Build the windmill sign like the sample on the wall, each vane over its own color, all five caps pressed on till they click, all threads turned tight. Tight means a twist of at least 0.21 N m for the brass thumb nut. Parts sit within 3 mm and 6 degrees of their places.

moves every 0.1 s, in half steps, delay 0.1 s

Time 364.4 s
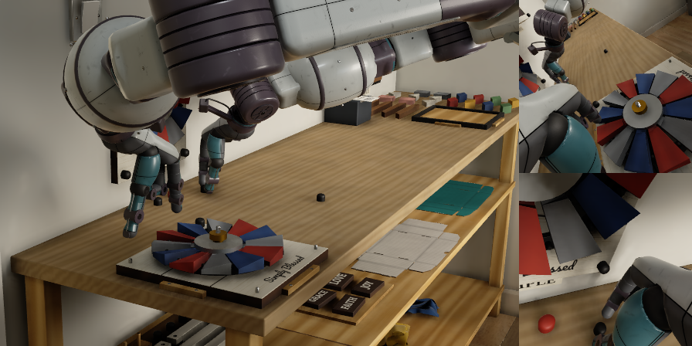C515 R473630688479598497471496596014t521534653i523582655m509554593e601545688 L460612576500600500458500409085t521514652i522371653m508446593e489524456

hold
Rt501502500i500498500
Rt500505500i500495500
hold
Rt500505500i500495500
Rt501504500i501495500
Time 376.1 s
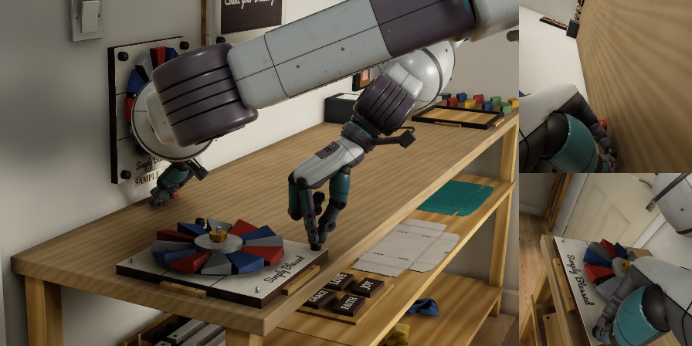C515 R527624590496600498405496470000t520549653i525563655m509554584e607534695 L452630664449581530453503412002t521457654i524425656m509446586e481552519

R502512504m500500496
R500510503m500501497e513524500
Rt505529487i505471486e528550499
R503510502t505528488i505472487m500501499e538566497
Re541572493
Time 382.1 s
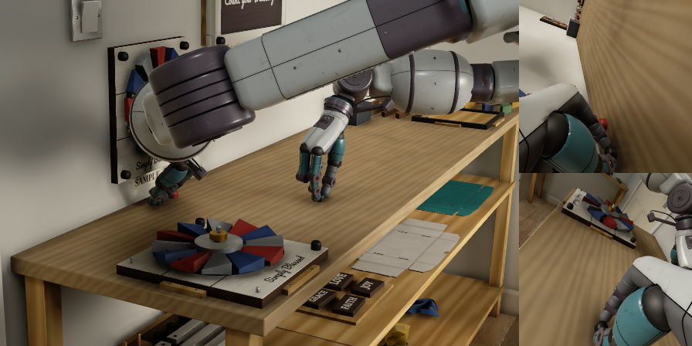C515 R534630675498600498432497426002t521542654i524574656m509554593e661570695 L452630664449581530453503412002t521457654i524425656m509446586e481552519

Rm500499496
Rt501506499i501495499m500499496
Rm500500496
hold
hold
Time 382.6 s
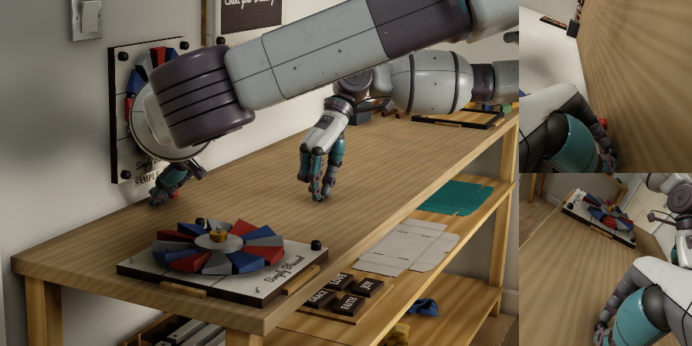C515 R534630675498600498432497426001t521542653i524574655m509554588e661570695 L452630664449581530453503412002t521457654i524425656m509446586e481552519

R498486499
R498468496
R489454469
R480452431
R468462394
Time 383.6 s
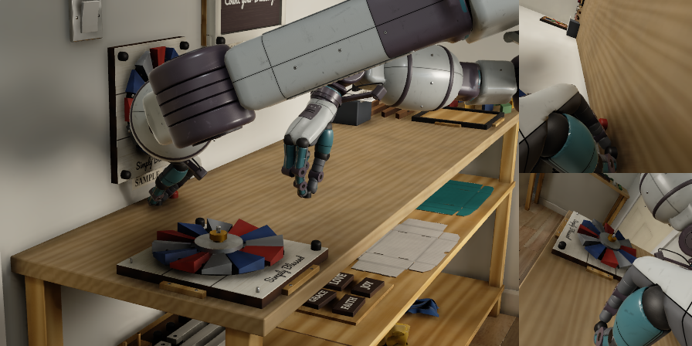C515 R524618639499600498432498426001t521542653i524574655m509554586e649572692 L452630664449581530453503412002t521457653i524425656m509446586e481552519

R460488368 L520462480
R462486367 L524448468
R463488368 L519444439e490466431
R463490368 L512442413
R460490368 L502442396
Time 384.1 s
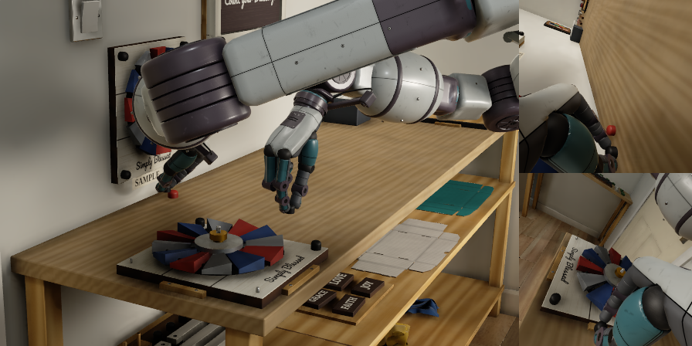C515 R514615606499600498432498426001t521542653i524574655m509554586e630579682 L457619655449580530453503412002t522457653i524425656m509446586e480549509

R460490365 L502446390500500497500
R462488367 L500448392
R463488368e414512431 L500448396
R465494372 L503458414
R464500376 L500468434
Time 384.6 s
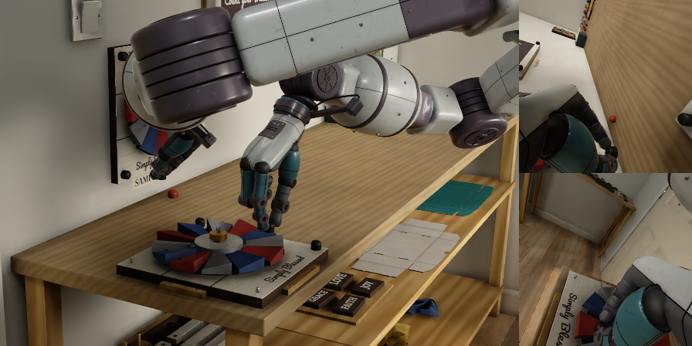C515 R505612572499600498433498426001t521542653i524574655m509554586e608584666 L457605628449580530453503412002t522457653i524425656m509446586e481537482

R467512386 L500482464t500496499i501505498
R469526400
R479542428 L500500500
R489552459
R497540485
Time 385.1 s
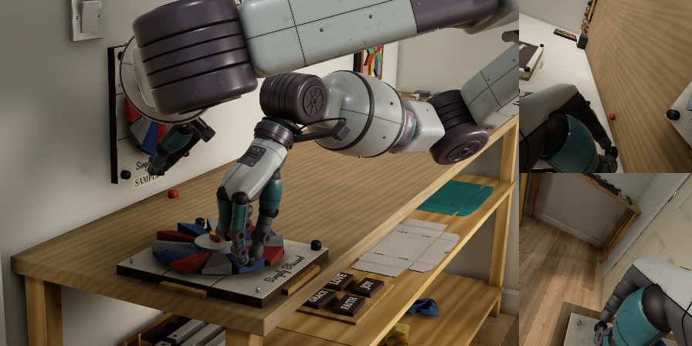C515 R498618547499600499433498426001t521542653i524574655m509554586e594588647 L457602621449581530453504412002t522458653i524425655m509446586e483532474

R500520497
R500502500
hold
hold
hold
R510500490
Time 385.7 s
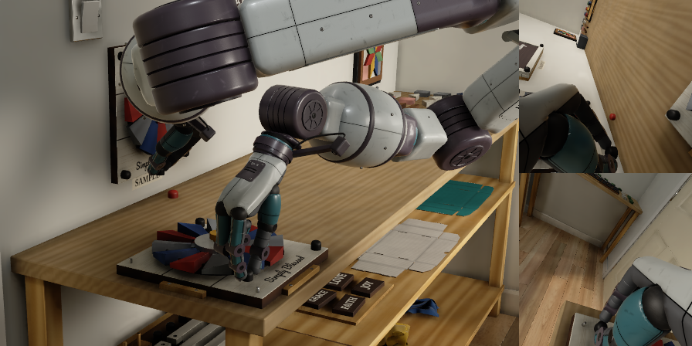C515 R497622546498600498433497426001t521542653i524574655m509554586e595590645 L457602621449581530453503412002t522458653i524425655m509446586e483532474

R519500482
R522504479
R515506484
R510508490
hold
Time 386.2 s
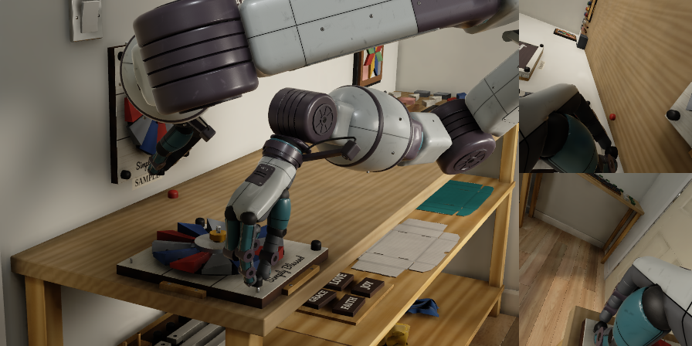C515 R501622542498600498432497426001t521542653i524574655m509554586e596592643 L457602621449581530453503412002t522458653i524425655m509446586e483532474

R500506500
R500506500
R500506500
R500504500 Lt500496499
R500504500
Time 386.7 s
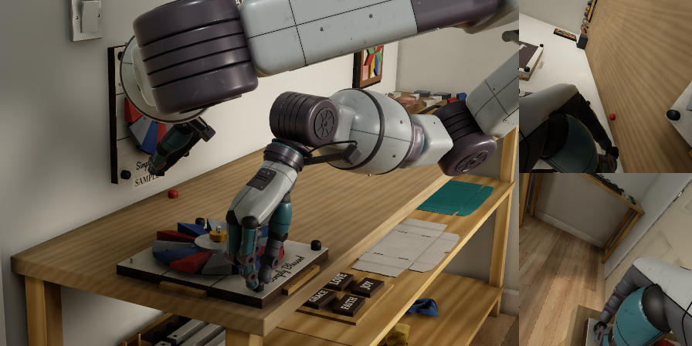C515 R501624542498600498433497426000t522544653i524573655m509554586e597592643 L457602621449581530453503412000t522457653i524427655m509446586e483532474

R500506500
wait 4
R500504500t500503499i500497499
Rt500501500i500499500
Rt500499500i500501500
hold
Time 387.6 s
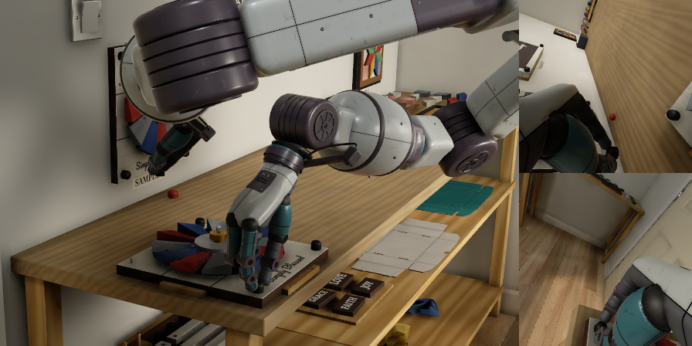C515 R501624542498600498433497426001t521542654i524574655m509554586e597593643 L457602621449581530453503412001t521457653i524426655m509446586e483532474

Rt500499500i500501500
Rt500499500i500501500
Rt501497500i500503500
Rt500494500i499506500m500500502
Rm500500503
Rt500497500i499503500
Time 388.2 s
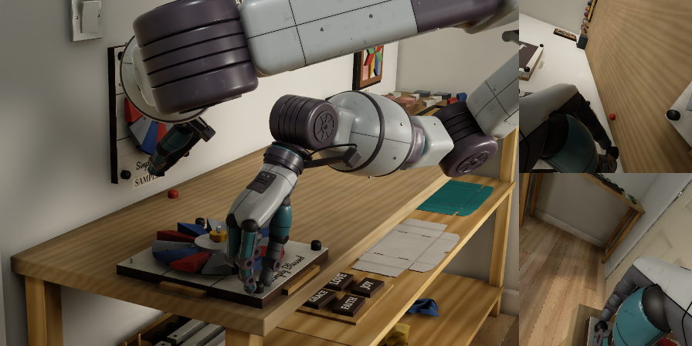C515 R501625542498600498433497426007t521539654i524578655m509554586e597593643 L457602621449581530453503412001t521457653i524426655m509446586e483532474

Rm500500503
Ri500499500m500500503
R500498500
R498492499m499500503
R498484499497500500500
hold
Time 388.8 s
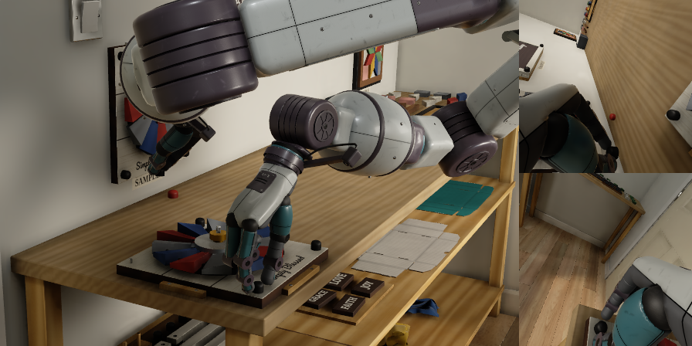C515 R501624542498600498432497426011t521536653i523580655m509554592e597593643 L457602621449581530453503412001t521457653i524426655m509446586e483532474

hold
R501500498
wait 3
R500498500
R503496500t500503500i500497500
Rt500506500i501494500
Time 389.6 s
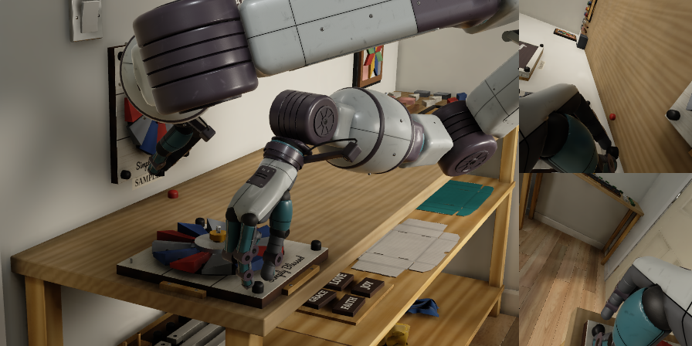C515 R501623541498600497433496426011t521536653i523580655m508554593e597592643 L457602621449581530453503412001t521457653i524426655m509446586e483532474

R500498500i501493500
Rt500505500i501493500
Rt500505500i501494500
Rt500505500i501493500
Rt500505500i501494500
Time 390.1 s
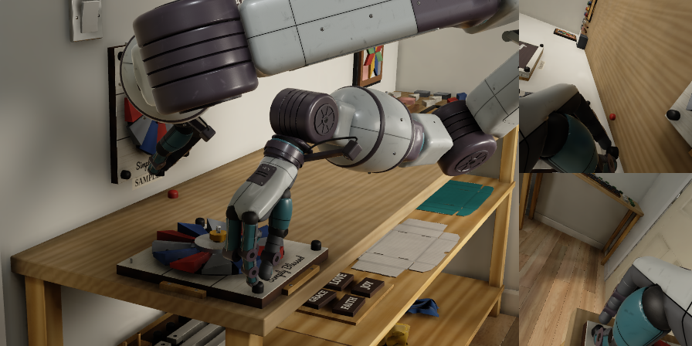C515 R501622541498600497433496426000t522543654i525571656m508554593e596592643 L457602621449581530453503412001t521457653i524426655m509446586e483532474

Rt500505499i500495499
R500502500t500505499
R500508500t501508498i501493498m500500499
R500516500t500504499i500498499m501500496
R500522500t501507498i501495498
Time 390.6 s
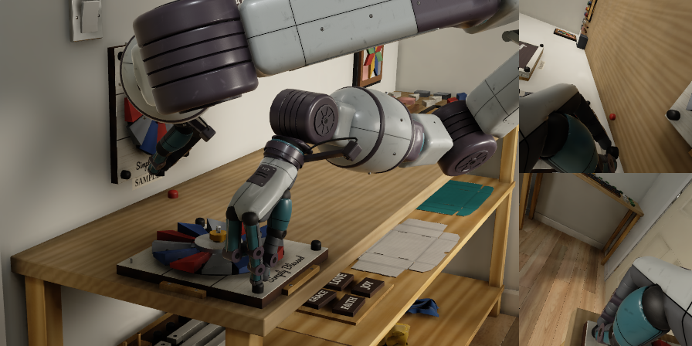C515 R501623541498600497433496426000t521548653i525564655m508554593e597592643 L457602621449581530453503412001t521457653i524426655m509446586e483532474

R502530501t501510498i501493498m500500497
R502536501t501516495i502489496m500500497
R500542503t501514496i501491497m500500497
Rt503523492i504480492m500500497
Rt504526490i505476490m500500497
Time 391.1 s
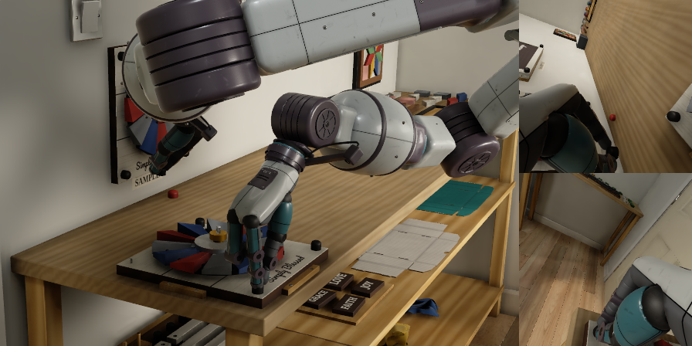C515 R501623541497600496433495426000t521549653i525564655m509554587e597593643 L458602622449581530453503412001t521457653i524426655m509446586e483532474

R499542502502500497500t502514496i502489496m500501497
Rt501504499i500499500m500501500
R500538503m500500504
R500526503t501504499m500499505
R499506504t501505499m500499504e499496507
